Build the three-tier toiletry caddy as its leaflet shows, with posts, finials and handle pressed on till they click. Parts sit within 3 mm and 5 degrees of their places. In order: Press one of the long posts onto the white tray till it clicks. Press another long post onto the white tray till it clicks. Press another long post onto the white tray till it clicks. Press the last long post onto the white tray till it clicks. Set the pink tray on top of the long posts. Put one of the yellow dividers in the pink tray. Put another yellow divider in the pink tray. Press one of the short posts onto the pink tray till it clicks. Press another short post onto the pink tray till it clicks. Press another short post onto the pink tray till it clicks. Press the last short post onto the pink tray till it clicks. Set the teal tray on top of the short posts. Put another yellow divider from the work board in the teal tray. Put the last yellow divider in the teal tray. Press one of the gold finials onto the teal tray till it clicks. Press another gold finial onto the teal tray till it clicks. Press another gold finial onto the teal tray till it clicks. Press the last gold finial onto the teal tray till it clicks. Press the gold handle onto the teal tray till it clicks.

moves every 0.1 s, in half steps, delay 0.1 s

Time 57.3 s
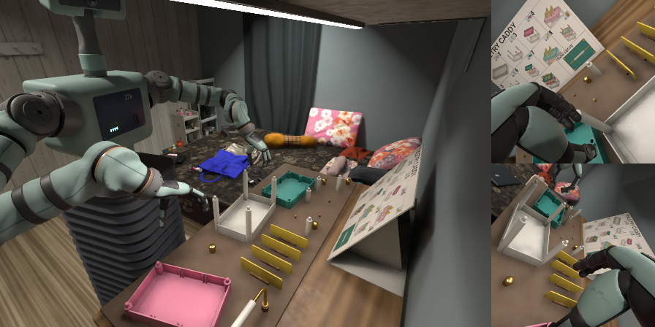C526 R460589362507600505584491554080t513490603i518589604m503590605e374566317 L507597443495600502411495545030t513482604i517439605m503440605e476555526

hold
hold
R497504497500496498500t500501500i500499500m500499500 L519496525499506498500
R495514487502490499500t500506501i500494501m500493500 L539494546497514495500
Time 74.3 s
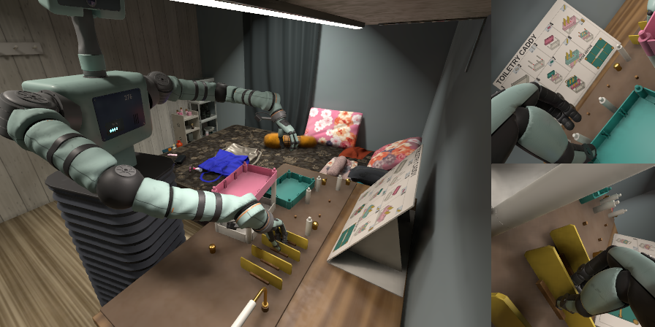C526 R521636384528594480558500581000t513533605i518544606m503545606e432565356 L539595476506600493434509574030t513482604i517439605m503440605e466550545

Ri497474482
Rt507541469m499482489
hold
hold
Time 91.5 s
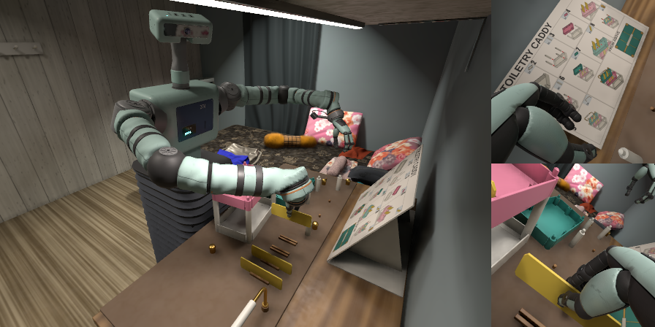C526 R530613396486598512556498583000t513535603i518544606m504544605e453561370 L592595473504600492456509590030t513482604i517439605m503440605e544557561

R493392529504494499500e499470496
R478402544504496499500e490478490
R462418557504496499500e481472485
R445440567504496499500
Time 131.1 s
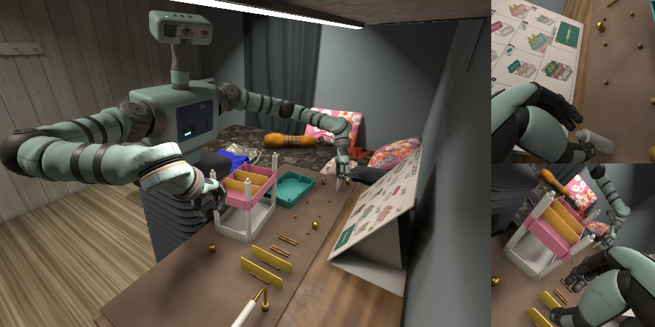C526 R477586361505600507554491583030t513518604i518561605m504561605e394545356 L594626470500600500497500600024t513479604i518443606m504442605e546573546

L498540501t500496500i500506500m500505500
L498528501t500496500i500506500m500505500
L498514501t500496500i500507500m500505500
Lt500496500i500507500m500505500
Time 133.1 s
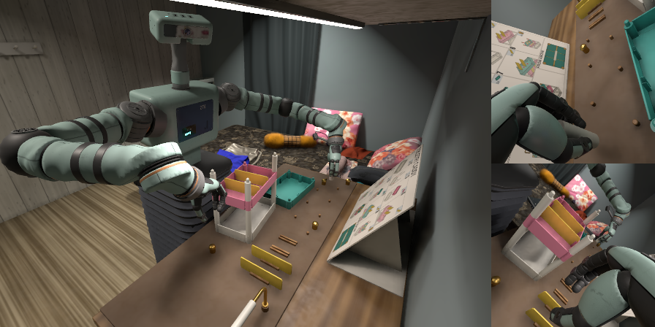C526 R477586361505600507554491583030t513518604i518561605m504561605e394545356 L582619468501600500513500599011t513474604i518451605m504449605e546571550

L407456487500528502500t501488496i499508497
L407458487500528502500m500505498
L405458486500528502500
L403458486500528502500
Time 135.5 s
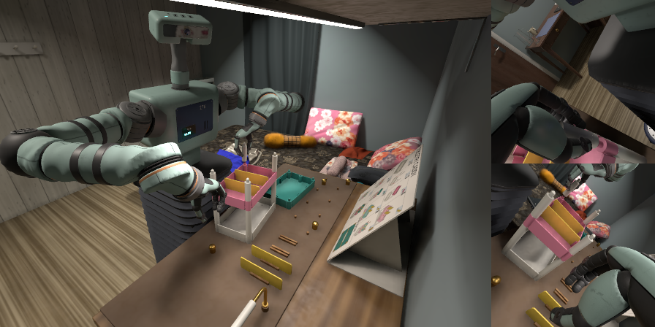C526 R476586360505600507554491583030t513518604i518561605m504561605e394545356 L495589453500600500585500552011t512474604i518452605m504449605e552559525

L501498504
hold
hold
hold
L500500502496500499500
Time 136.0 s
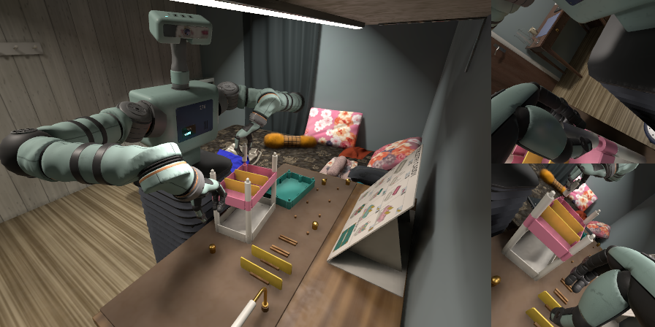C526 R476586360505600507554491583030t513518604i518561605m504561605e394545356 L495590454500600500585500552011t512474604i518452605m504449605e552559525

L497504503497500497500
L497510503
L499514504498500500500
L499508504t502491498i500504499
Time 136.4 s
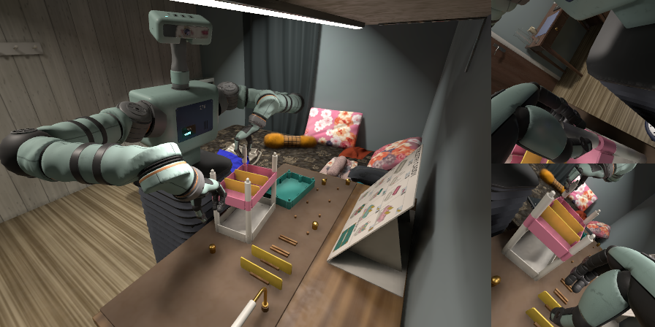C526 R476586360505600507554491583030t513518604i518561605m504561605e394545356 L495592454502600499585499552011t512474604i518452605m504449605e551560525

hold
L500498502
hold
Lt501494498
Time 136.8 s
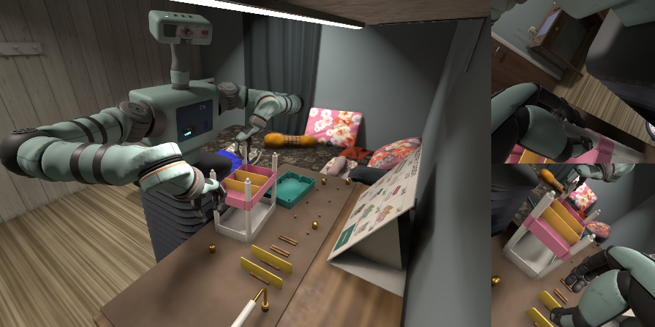C526 R476586361505600507554491583030t513518604i518561605m504561605e394545356 L495593454501600498585500553011t513474604i518451606m504449605e551562526

L500502502t500498500i500501500m500501500
L500506502t500501500i500499500m500499500
Lt500501500i500499500m500498500
L499500504t500502500i500498500m500498500
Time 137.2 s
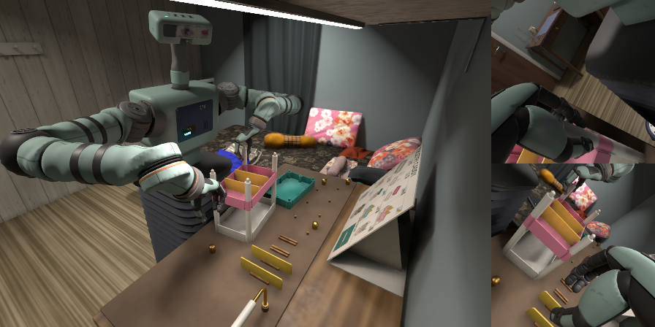C526 R476586361505600507554491583030t513518604i518561605m504561605e394545356 L495594454501600498585500553014t513475605i518450606m504448605e551562526

L499500504500500502500t500502500i500497500m500497500
L499502504497500505500t500505500i500493500m500495500
L503508503493500513500i500492500m500495500
L505512505489500520500
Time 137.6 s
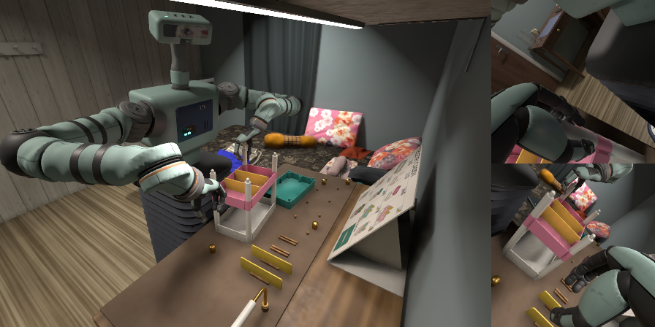C526 R476586360505600507554491583030t513518604i518561605m504561605e394545356 L495595454496600496585505552023t513479605i518444606m504443605e551566529

L505514505489500522500i499497500
L505516503489500522500
L503516503493500515500
L500518502497500505500
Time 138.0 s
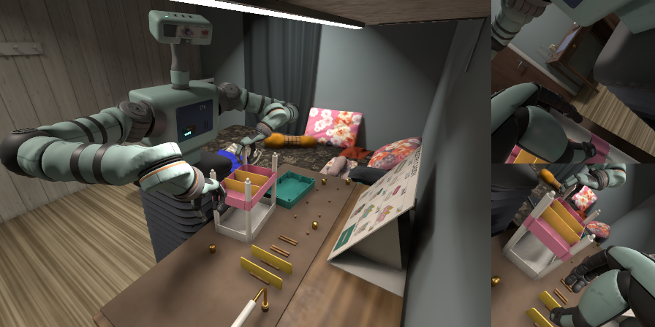C526 R477586361505600507554491583030t513518604i518561605m504561605e394545356 L496598454482598489583521551027t513480605i518441606m504441605e548573535

L498520501
L500520502500500500500
L500518502
L500518502
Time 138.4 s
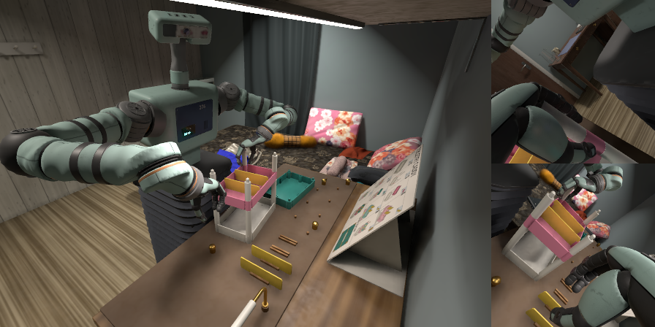C526 R476586361505600507554491583030t513518604i518561605m504561605e394545356 L495600454480597487583524551027t513480605i518441606m504441605e547576537

Lm499500501
hold
L500514502t500502500i500498499m499498501
L500494502
L500470502t500501500m500497501
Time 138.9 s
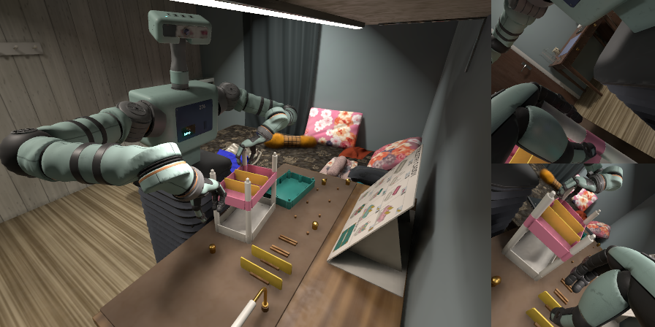C526 R476586361505600507554491583030t513518604i518561605m504561605e395545356 L495600454480597487583524551027t513481605i518441605m503441605e547576537

L498436501m500499500
L498412501
L497408503i500500501
L497416503
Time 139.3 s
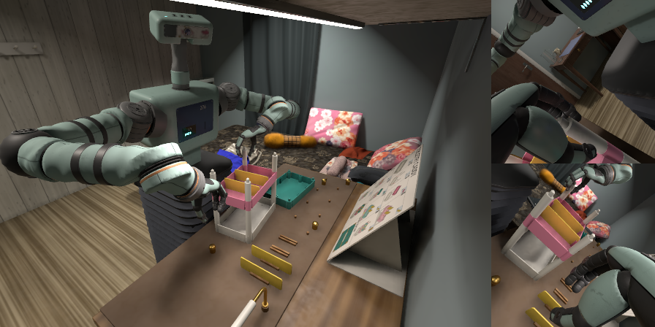C526 R477586360505600507554491583030t513518604i518561605m504561605e394545356 L496588454481597488583523551030t513482605i518439605m503439606e550568534

L500436502
L501458502
L500478502
hold
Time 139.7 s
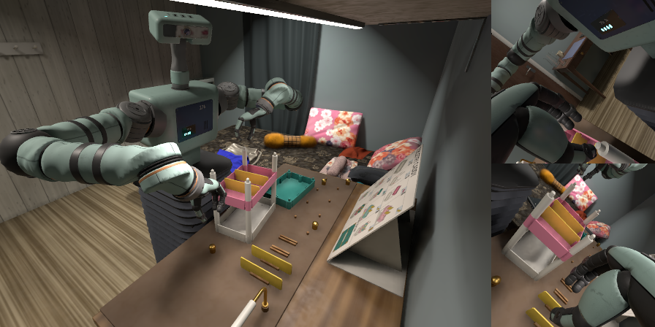C526 R476586360505600507554491583030t513518604i518561605m504561605e394545356 L496574454481597488583522551030t513482605i518439606m503439606e551558532

L499498504
hold
hold
hold
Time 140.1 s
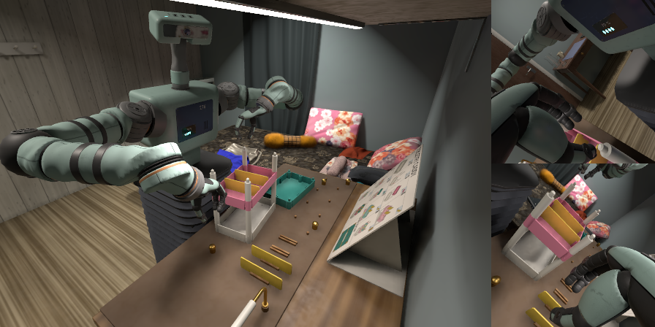C526 R476586361505600507554491583030t513518604i518561605m504561605e394545356 L496574454481597488583523551030t513482605i518439606m503439606e551558532

B498498502
B493491506
B486482512
B479473519
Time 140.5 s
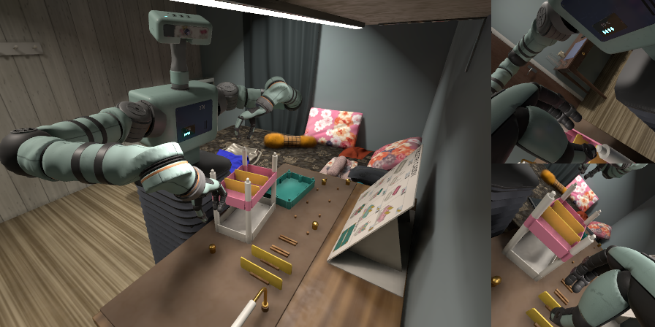C526 R476586361504600507553492584030t513518604i518561605m504561605e393545355 L494574454480597488582523552030t513482605i518439606m503439606e549558533

B473465524
B469458528
B465453532
B463450535
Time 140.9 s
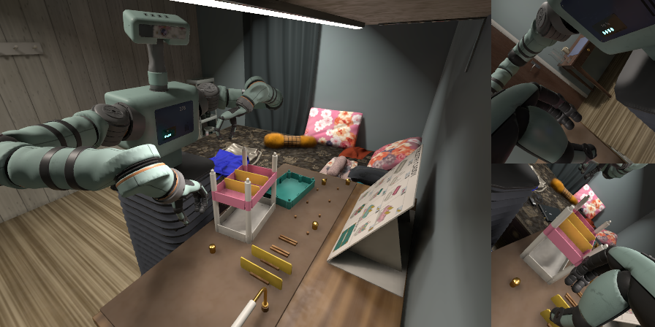C526 R464586357504600507546492589030t513518604i518561605m504561605e382544344 L473574452482597486577523560030t513482605i518439606m503439606e521558536

B462449535
B463450534
B464452533
B467456530
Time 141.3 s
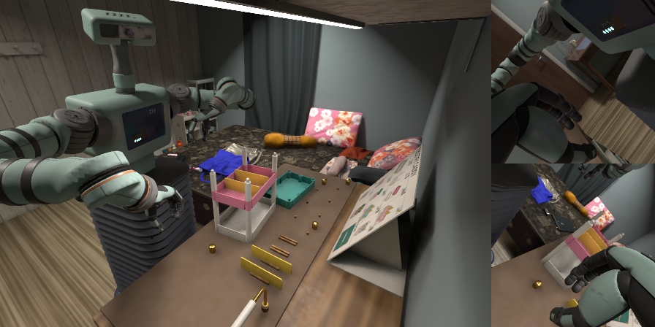C526 R453586353503600508537491592030t513518604i518561605m504561605e374545334 L453574448484597485571522567030t513482605i518439606m503439606e497558536

B472463526
B478471520
B484479514
B491488508
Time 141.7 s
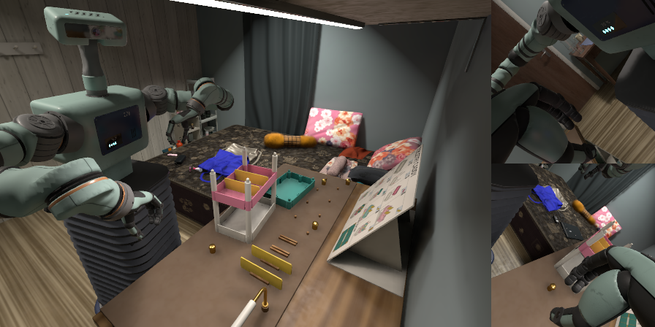C526 R444586348503600508530491595030t513518604i518561605m504561605e368545323 L437573443485598484566522572030t513482605i518439606m503439606e472558535

hold
hold
hold
hold
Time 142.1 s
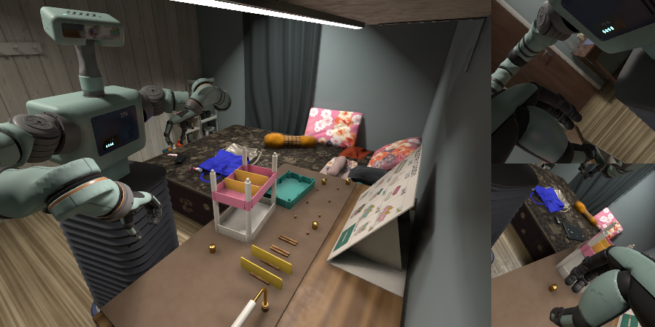C526 R444586349502600508529492595030t513518604i518561605m504561605e366545321 L437574444485597483565523572030t513482605i518439606m503439606e468558535

hold
hold
hold
hold
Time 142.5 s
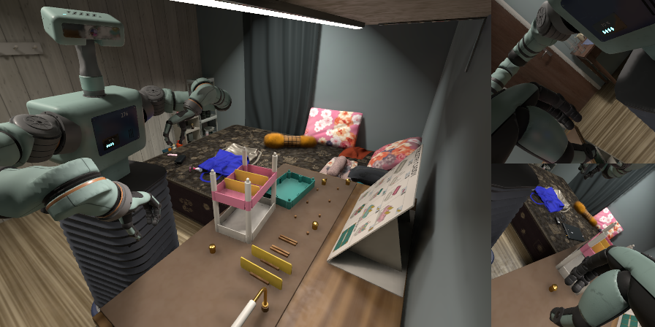C526 R443586348503600508529491595030t513518604i518561605m504561605e366545321 L436574443485597483566522572030t513482605i518439606m503439606e468558534

hold
hold
L503516513500490500500t500498500i500503500m500501500
L513536524498480500500t500493499i500505499m500503499
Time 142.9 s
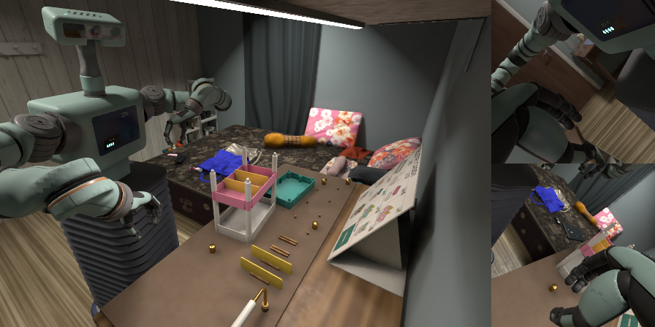C526 R444586348503600508529491595030t513518604i518561605m504561605e366545321 L437574444485597483565523573030t513482605i518439606m503439606e468558534

L530544540496474499500t500497499i500503499m500502499
L545546554498468500500t500499500i500501500m500502500
L554542558498464500500t500502500i500499500
L559536555498464500500
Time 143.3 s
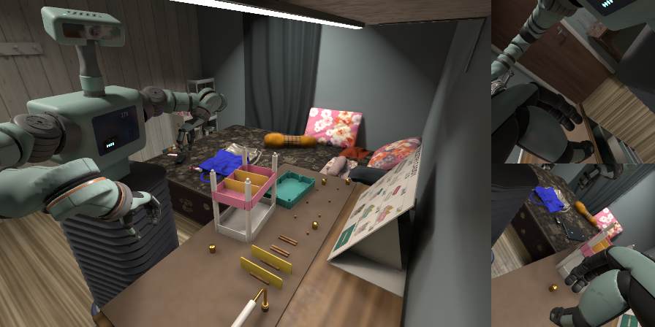C526 R444586349503600508529491595030t513518604i518561605m504561605e366545321 L445584452489597478547524585024t513478604i518443605m503441605e460562549

L564532552498466500500
L567530548498466500500
L572526545499464498500
L572524543499464498500
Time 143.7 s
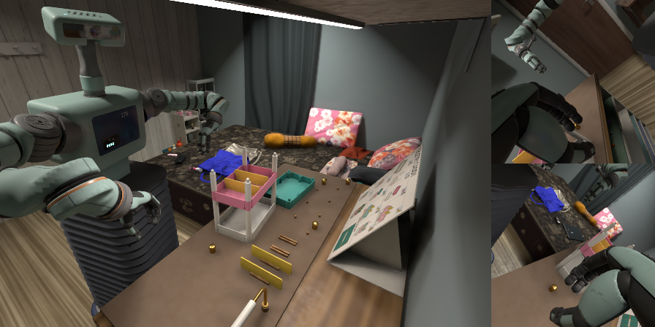C526 R444586349503600508529491595030t513518604i518561605m504561605e366545321 L459592463495597474523526594025t513479604i518442605m503442605e448562564

L575522542498464500500
L577522538498464500500
L578520534498464500500
L579520533499464498500
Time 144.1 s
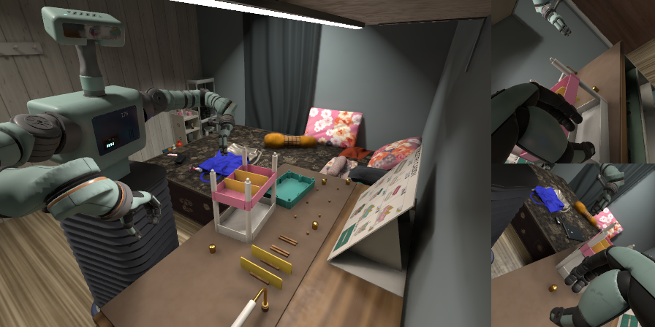C526 R444586349503600508529491595030t513518604i518561605m504561605e366545321 L477597472503596473497528596025t513479604i518442605m503442605e442560569

L578520528499464498500
L579520522498464500500
L582522519496464499500
L582524517497464497500
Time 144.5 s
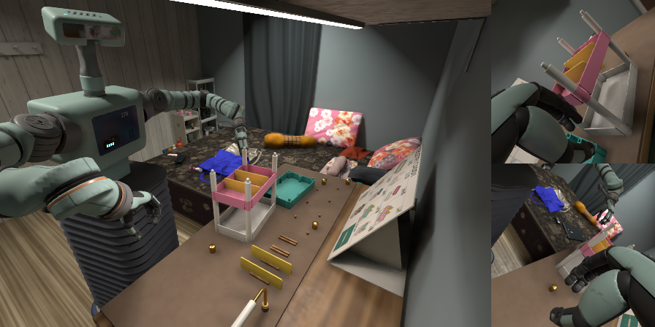C526 R444586349503600508529492595030t513518604i518561605m504561605e366545321 L495603478510596473471529591025t513479604i518442605m503442605e441562570

L582524511499464498500
L581528506498464500500
L578534500498464500500
L573540494499464498500
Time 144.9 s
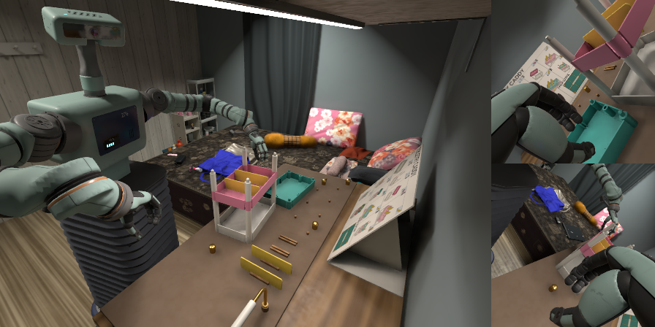C526 R444586349503600508529492595030t513518604i518561605m504561605e366545321 L514609481517595475448530580025t513479604i518442605m503442605e445567565

L564550490497464497500
L550560487497464497500
L527558488498474500500
L510546492498486500500
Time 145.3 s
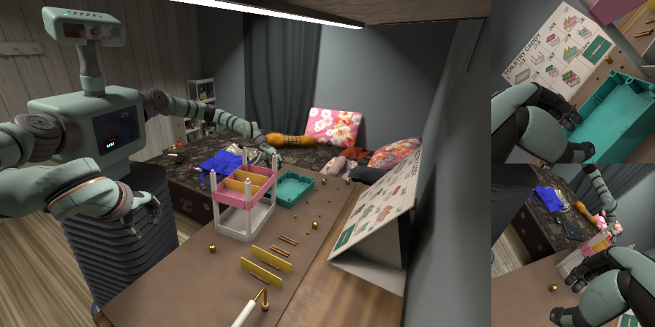C526 R444586349503600508529492595030t513518604i518561605m504561605e366545321 L527622480524595478430532564025t513479604i518442605m503442605e449578557

L501526494500494498500
hold
hold
L498496500
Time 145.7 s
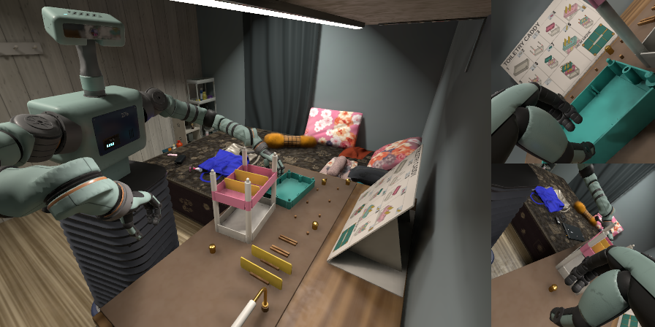C526 R444586349503600508529492595030t513518604i518561605m504561605e366545321 L528627479525595479427532561025t513479604i518442605m503442605e449584554

hold
hold
L498496500
hold
L498496500
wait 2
L498522501t500498500i500502500m500503500
L498546501t500496500i500504500m500505500
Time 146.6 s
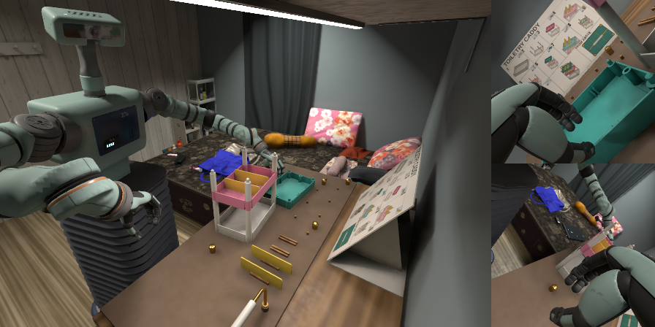C526 R444586349503600508529491595030t513518604i518561605m504561605e366545321 L528627478525595479427532561025t513479604i518442605m503442605e449584554

L500548502m500505500
L500536502t500496500i500504500m500505500
L498518500i500504500m500505500
Lt500497501i500504501m500505500
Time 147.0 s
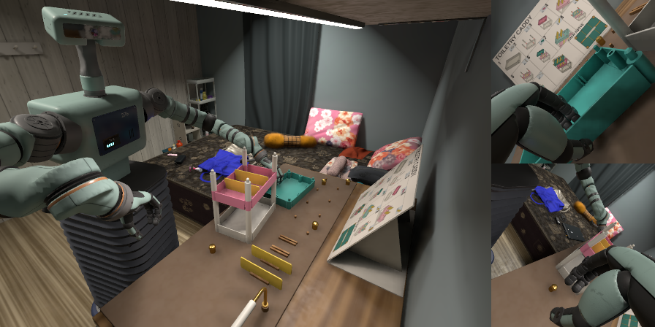C526 R444586349503600508529492595030t513518604i518561605m504561605e366545321 L528637479525595479427532561015t513475604i518447605m503448605e448589552

L498498501t500497500i500504500m500506499
Lt500496500i500505500m500506500
Lt500495500i500506500m500505500
Li500505500m501500500
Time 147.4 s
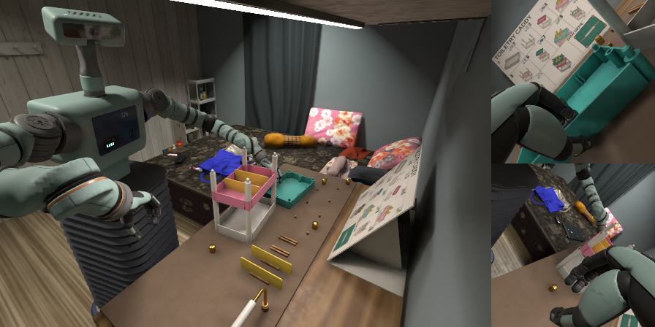C526 R444586349503600508529491595030t513518604i518561605m504561605e366545321 L528638478525595479427532561006t513471604i518452606m503454606e448589551

Lt500495500i500506499m500499499
Lt500495500i500502499m500499499
Lt500499499i500503499m500501499
Lt502482492i499513494m501507497
Lt504468481i498524487m501513494
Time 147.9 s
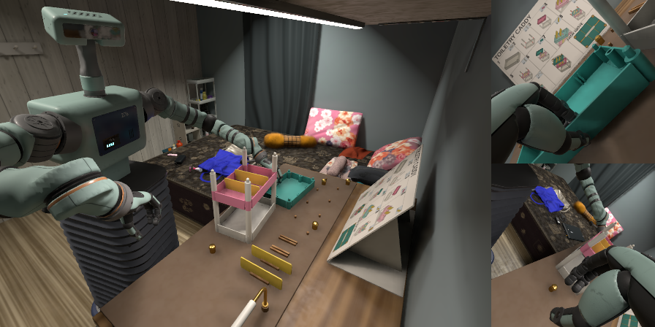C526 R444586349503600508529491595030t513518604i518561605m504561605e366545321 L528638479525595479427532561001t513468605i518455606m503453605e448589551

Lt507460471i497530480m501516491
hold
Lt507462472
L498494501498498500500t507463473
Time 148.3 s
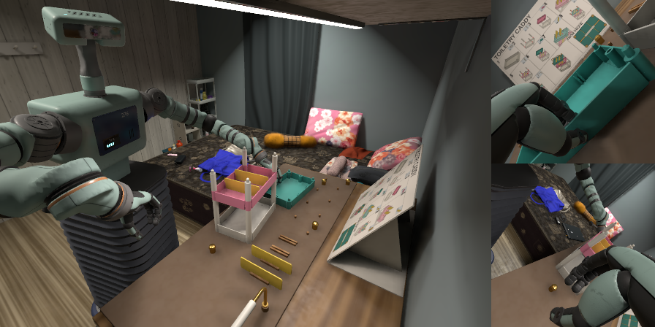C526 R444586349503600508529491595030t513518604i518561605m504561605e366545321 L528638479525595480427532561000t513465603i518456605m503455605e448589551

hold
hold
L498480500
L498462500
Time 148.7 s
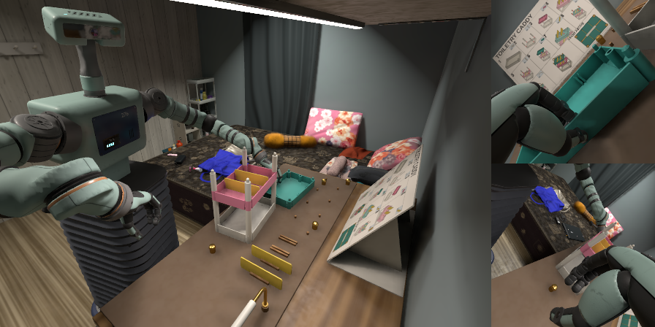C526 R444586349503600508529492595030t513518604i518561605m504561605e366545321 L528637479525595479427532560000t513465603i518456605m503456605e447590551

L498448501
L498438500
L498424500500498500500
L496412499500496500500
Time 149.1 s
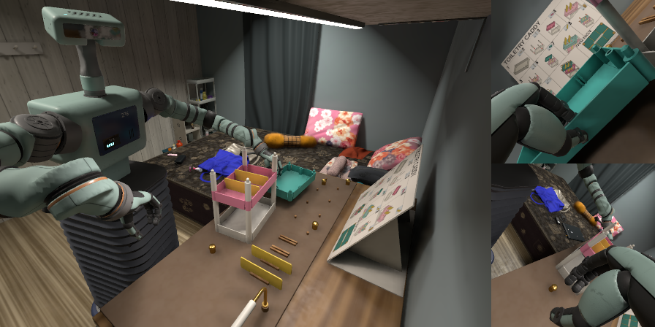C526 R444586349503600508529491595030t513518604i518561605m504561605e366545321 L528626478525595479427532560000t513465603i518456605m503456605e448585554

L496408499
L494408499498496500500
L495408497
L493408494500496498500
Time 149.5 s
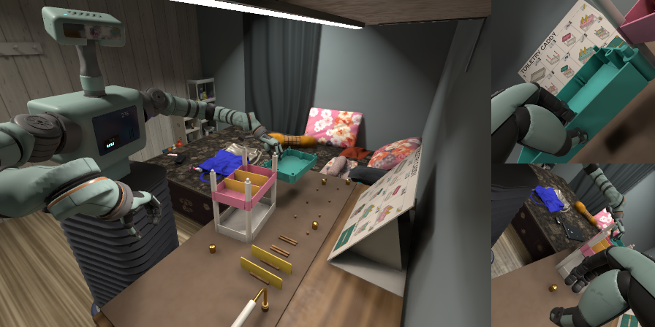C526 R444586349503600508529491595030t513518604i518561605m504561605e366545321 L527606478526595480425532557000t513465603i518456605m503456605e451576557

L491410494
L490410491500498500500
L486410489498496500500
L483410486498496500500
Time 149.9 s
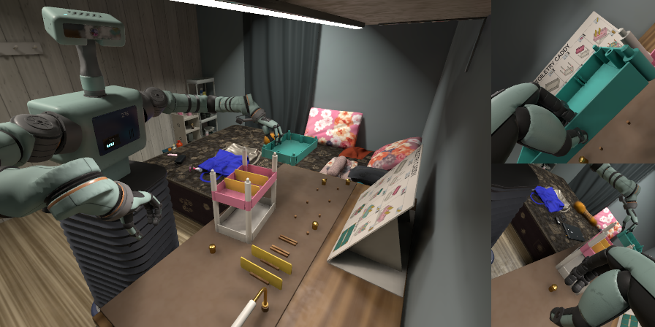C526 R444586349503600508529492595030t513518604i518561605m504561605e366545321 L526587476526595481423532556000t513465603i518456605m503456605e453567557

L479412485
L476414480500498500500
L471418475500496500500
L466422470500496500500
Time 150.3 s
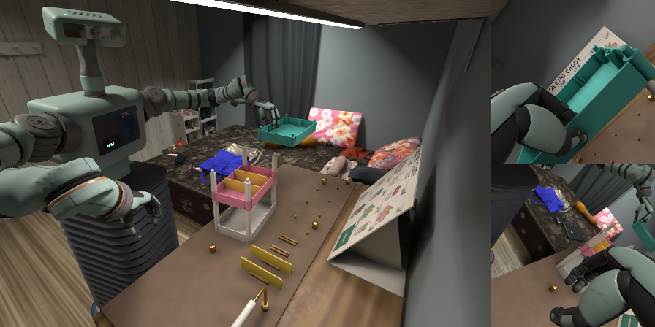C526 R444586349503600508529492595030t513518604i518561605m504561605e366545321 L521569472526595482422532553000t513465603i518456605m503456605e456557555

L460428462498496500500
L455436457
L447446453500498498500t507463474i497530480m501516490
L442456448500496498500
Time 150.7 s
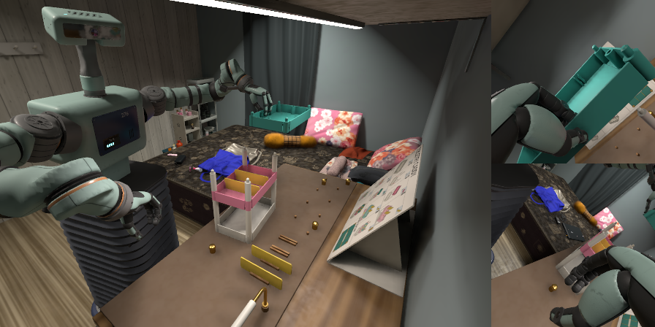C526 R444586349503600508529492595030t513518604i518561605m504561605e366545321 L513554463527595482420532551000t513465603i518456605m503456605e461550550

L439470443498496500500
L438484441
L436500440500498500500
L437512442500496500500
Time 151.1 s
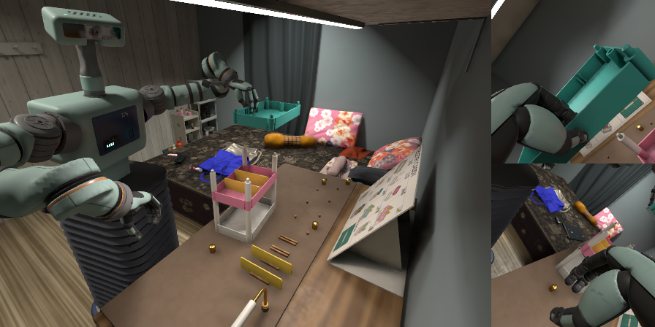C526 R444586348503600508529492595030t513518604i518561605m504561605e366545321 L500550450528595483419533549000t513465603i518456605m504455605e466544541

L439524445498496500500
L442534448
L449548455500498500500
L457558463500496500500
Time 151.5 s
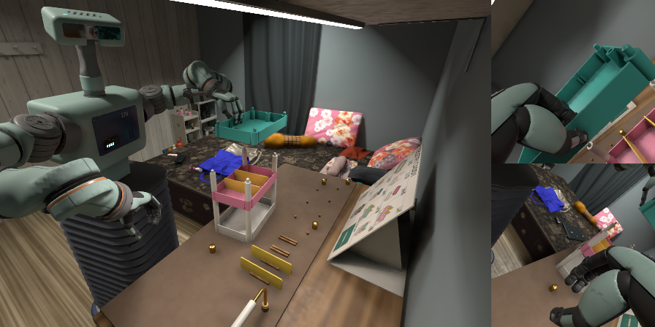C526 R444586348503600508529491595030t513518604i518561605m504561605e366545321 L487557438528594483418533547000t513465603i518456605m504455605e470542529

L469560474
L482556488498498500500
L490544498
L494530501
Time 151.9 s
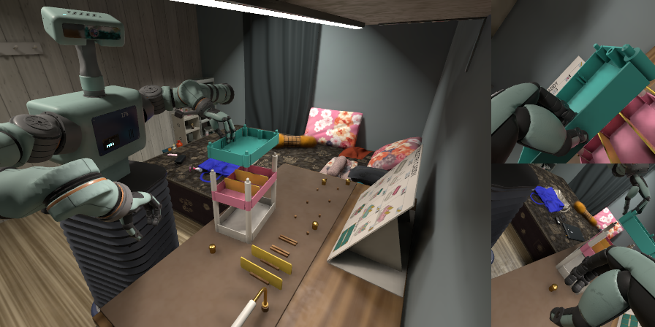C526 R444586348503600508529491595030t513518604i518561605m504561605e366545321 L481571432529594484417533545000t513465603i518456605m504455605e473549521

L497514503
L497500503500500500500
L498496501
hold
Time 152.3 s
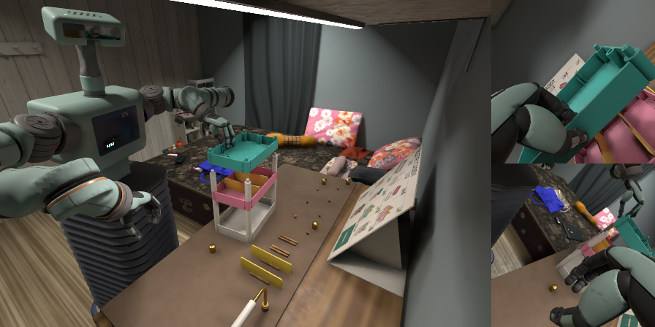C526 R444586348503600508529491595030t513518604i518561605m504561605e366545321 L481574432529594484417533545000t513465603i518456605m504455605e473551521

hold
L499504504499498496500
L498512501499498494500
L498514501499498496500
